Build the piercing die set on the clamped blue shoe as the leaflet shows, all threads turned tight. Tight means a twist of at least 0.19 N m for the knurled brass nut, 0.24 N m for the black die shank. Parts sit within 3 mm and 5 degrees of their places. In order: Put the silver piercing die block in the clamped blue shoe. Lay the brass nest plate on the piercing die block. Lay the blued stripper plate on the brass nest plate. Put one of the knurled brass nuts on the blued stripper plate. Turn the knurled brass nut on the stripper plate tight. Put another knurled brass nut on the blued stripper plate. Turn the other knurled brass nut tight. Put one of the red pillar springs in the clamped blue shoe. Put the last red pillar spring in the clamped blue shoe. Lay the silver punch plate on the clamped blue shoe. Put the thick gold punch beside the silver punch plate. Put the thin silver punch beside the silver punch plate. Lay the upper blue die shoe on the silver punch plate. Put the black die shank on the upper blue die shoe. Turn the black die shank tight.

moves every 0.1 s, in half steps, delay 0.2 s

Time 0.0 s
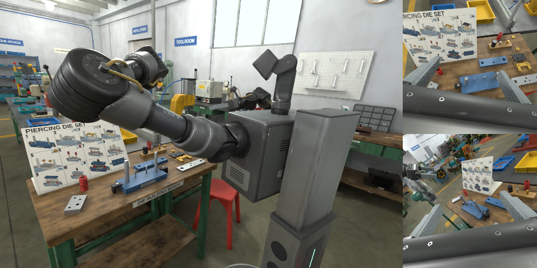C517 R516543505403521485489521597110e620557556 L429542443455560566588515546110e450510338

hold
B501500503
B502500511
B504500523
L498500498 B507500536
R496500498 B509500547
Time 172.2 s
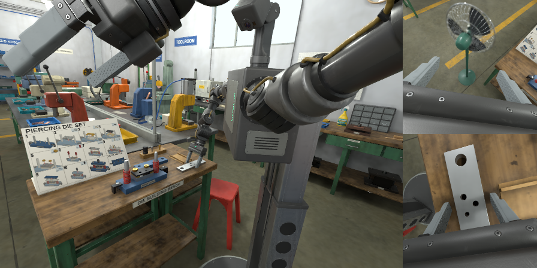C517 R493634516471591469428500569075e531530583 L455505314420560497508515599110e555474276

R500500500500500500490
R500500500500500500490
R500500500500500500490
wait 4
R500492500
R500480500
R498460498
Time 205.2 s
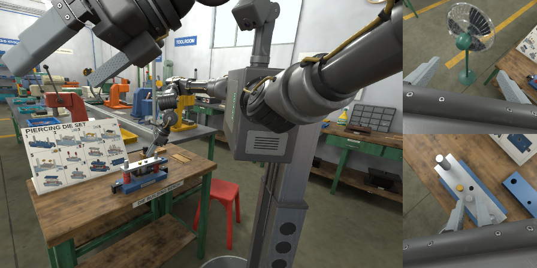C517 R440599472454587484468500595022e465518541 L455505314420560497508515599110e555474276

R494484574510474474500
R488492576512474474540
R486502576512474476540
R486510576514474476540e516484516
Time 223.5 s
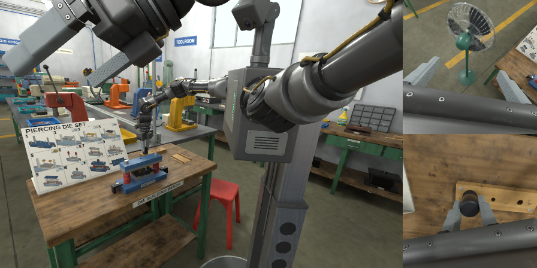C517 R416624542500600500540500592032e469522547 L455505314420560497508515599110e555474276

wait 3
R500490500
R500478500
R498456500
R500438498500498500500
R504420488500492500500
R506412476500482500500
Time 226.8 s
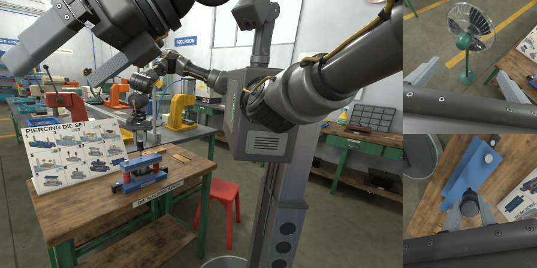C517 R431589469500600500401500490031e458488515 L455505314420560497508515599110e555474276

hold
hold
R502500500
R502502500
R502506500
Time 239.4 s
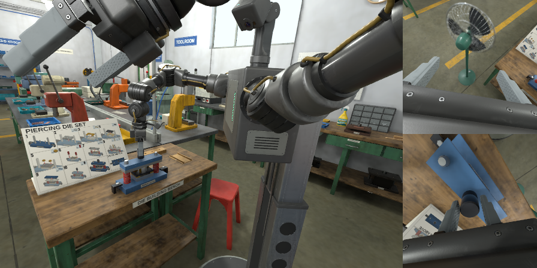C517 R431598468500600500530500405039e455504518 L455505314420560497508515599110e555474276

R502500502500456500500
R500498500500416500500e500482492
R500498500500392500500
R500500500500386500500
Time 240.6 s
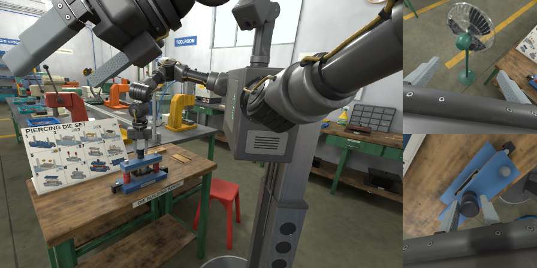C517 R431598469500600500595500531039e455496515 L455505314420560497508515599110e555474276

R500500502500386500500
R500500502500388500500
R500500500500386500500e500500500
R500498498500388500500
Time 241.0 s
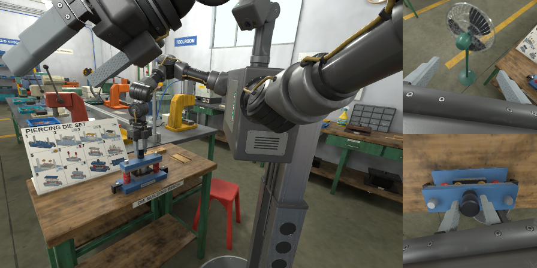C517 R431598468500600500546500589039e455494513 L455505314420560497508515599110e555473276

R500500500500386500500e500504504
R500500500500386500500
R502500500500386500500e500502502
R500500500500386500500e500506504
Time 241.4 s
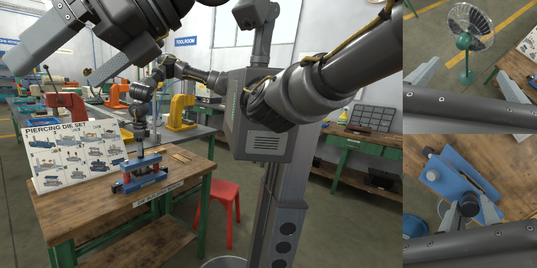C517 R431598469500600501471499596039e456493513 L455505314420560497508515599110e555474276

R500500502500388498500
R500500500500386498500e500502502
R500500500500386500500
R500500500498388500500
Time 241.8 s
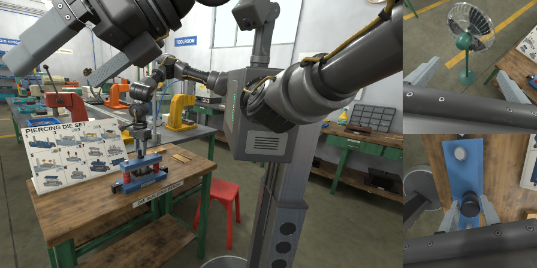C517 R431598469500600500413500549039e456494513 L455505314420560497508515599110e555474276

R500500502500386500500e500502502
R500498500500386500500
R502500500500386500500
R500500500500392500500
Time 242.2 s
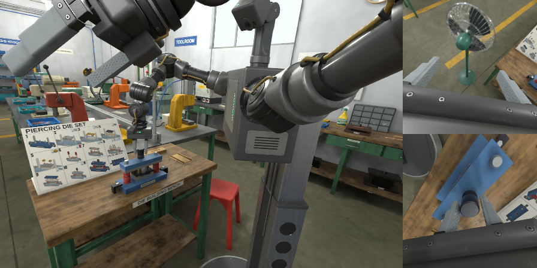C517 R431598469500600500406500465039e456493513 L455505314420560497508515599110e555474276

R500500500500430498500
R500500500500468498500
R500500502500494500500
R500500502500500500481
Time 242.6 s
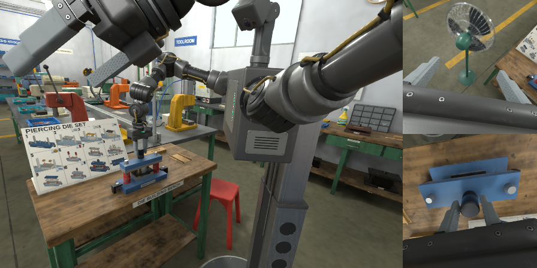C517 R431598468500600500442500418039e456491511 L455505314420560497508515599110e555474276

hold
hold
hold
hold
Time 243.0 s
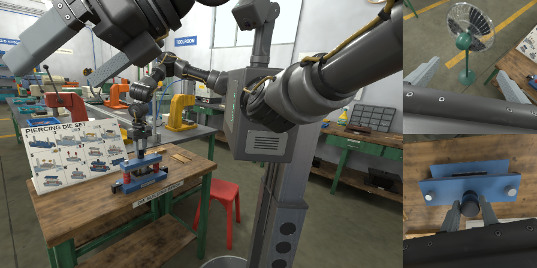C517 R431598469500600500443500418032e456491511 L455505315420560497508515599110e555474276

hold
R502500500500544500500
R502500500500586500500
R502500500500612500500
R502500500500612500500
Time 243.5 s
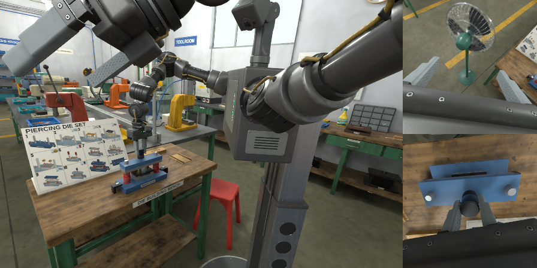C517 R431598469500600500437500422032e456492512 L455505314420560497508515599110e555474276

R500500500500614500500
R500500500502616500500
R500500500502616500500e498518506
R500500500502614500500
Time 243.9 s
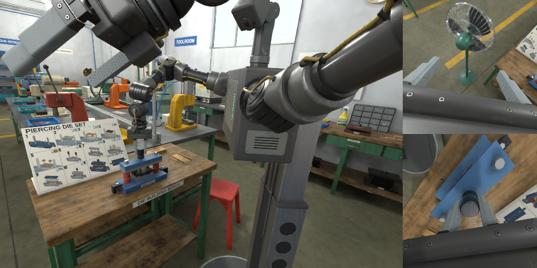C517 R431598469500600500401500487031e455496515 L455505315420560497508515599110e555474276

R500500500502614500500
R500500500502614500500
R500500500502612500500
R500500500502614500500e498514500
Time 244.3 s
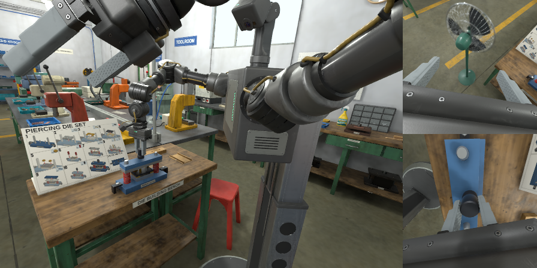C517 R431598469500600500420500561031e455500517 L455505314420560497508515599110e555474276

R500500500502614500500
R500500500502614500500
R500500500502616500500e498504496
R500500500500616498500e500496498
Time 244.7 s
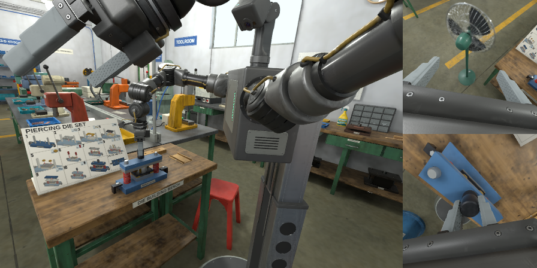C517 R431598469500600500494500600031e455505519 L455505314420560497508515599110e555474276

R500500500500614498500
R500500500502612500500e498496494
R500500500500614500500
R500500500500614498500e500500500
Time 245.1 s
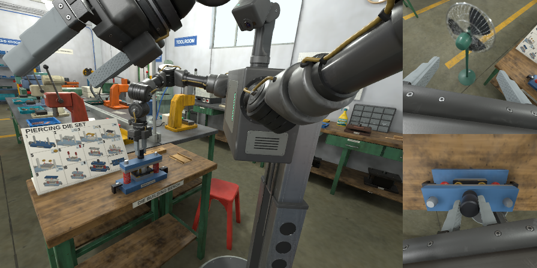C517 R431598468500600500558500581031e455505519 L455505314420560497508515599110e555474276

R500500500500616498500e500496498
R500500500500614500500
R500500500500614500500e500502502
R500500502500614500500e500498498
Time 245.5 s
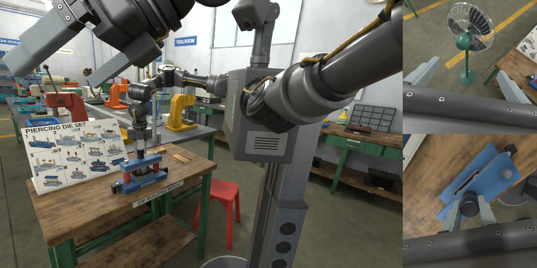C517 R431599468500600500600500508031e455505518 L455505314420560497508515599110e555473276

R502500500500614500500e500494498
R502500500500614500500
R502500500500614500500e500498500
R502500500500608500510
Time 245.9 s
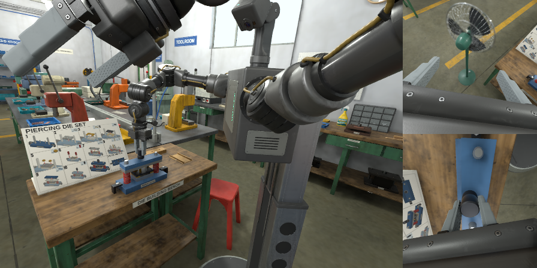C517 R431599468500600501583500444031e455505518 L455505314420560497508515599110e555473276

R502500500500570500508e500496498
R502500500500532500500
hold
R500500500500494500500
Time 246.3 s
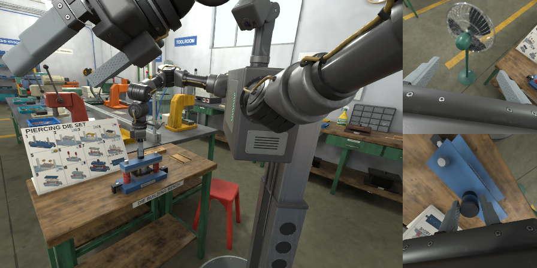C517 R431599468500600501528501404040e455505518 L455505314420560497508515599110e555474276

R500500500500456500500
R500500500500416500500
R500500500500392500500e500480492
R500500502500386500500
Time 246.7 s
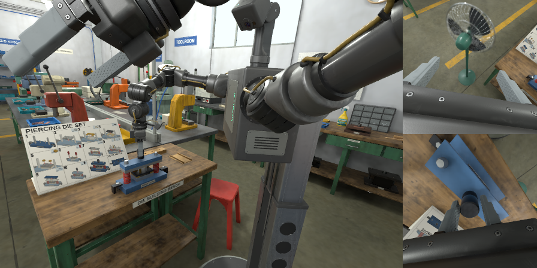C517 R431599468500600501543501410039e455504518 L455505315420560497508515599110e555474276

R500498500500386500500
R500500500500386498500e500478488
R500500500500386498500
R500498500500386500500
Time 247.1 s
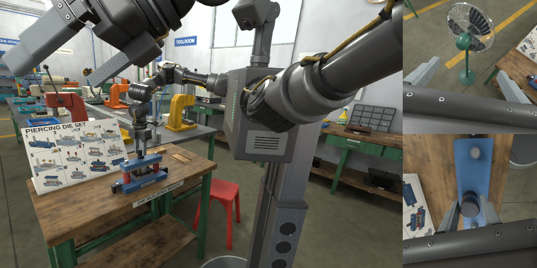C517 R431599468500600501594500465039e455500516 L455505314420560497508515599110e555473276

R502500500498386500500e502478490
R500500500498386500500
R500500502500386500500
R500498502500386500500
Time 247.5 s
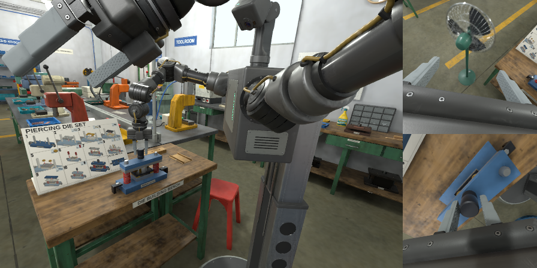C517 R431599468500600500592500540039e455495514 L455505314420560497508515599110e555474276

R500498500500386500500e500496496
R500500500500386500500
R500500500500388500500e500508506
R500500500500386500500
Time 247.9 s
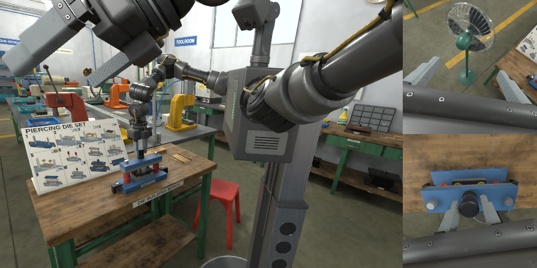C517 R431599469500600501546499589039e455493513 L455505314420560497508515599110e555473276

R500500500498386500500e500504502
R500500502500386500500
R500500500500386500500e500496498
R500500500500386500500e500504502
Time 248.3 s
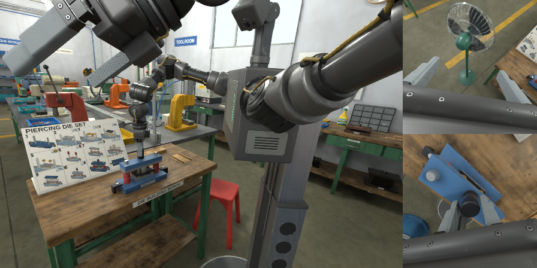C517 R431599468500600500472500596039e455494513 L455505315420560497508515599110e555474276

R500500500500386500500
R500500500500386500500e500504504
R500498500500386500500
R500500500500388498500
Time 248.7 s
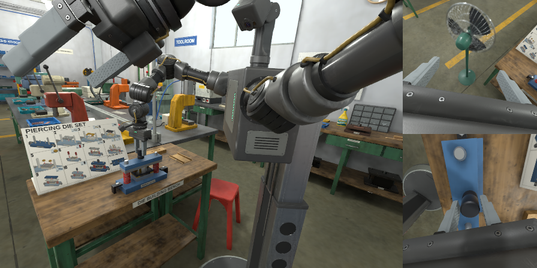C517 R431599469500600500413500549039e456494513 L455505314420560497508515599110e555474276

R500500500500388498500e500504502
R500500500500386500500
R500500502500386500500
R500500502500392500500
